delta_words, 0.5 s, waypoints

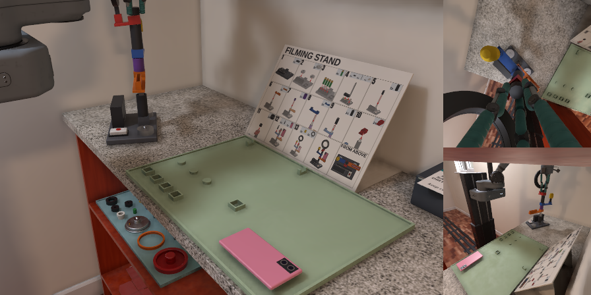R -251 132 1211, -2 100 0, 99 2 16, 30. Camera 1386, 0 43 90, 100 1 0

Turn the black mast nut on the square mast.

R down 17 near 1 tipaway 0 close 7
